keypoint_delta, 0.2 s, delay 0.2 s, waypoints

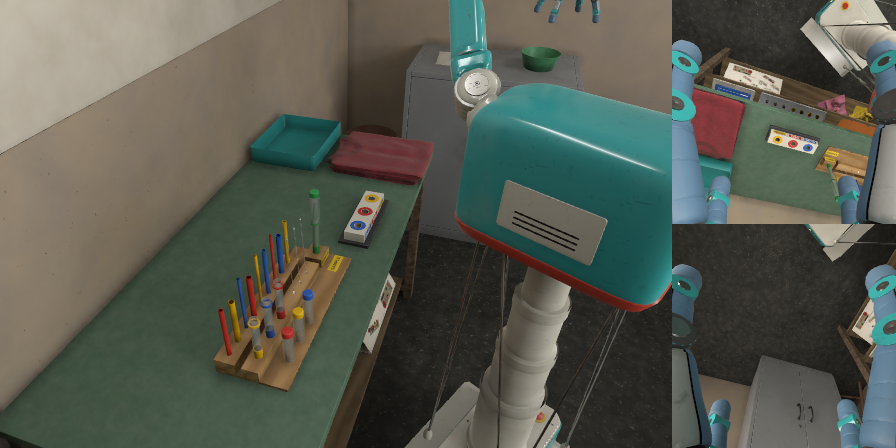R 828 368 1070, 0 100 0, -71 0 70, 126, tips 0 -73 123, 72 0 123, 0 72 123, -72 0 123. L 560 310 1294, 0 100 -1, 71 0 -70, 126, tips 0 73 123, 73 0 123, 0 -73 123, -73 0 123. Base. Camera 903, 0 59 81, 100 1 0

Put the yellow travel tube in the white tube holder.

R496498498501500500501501500 L496498496500500502500500502 B506498532
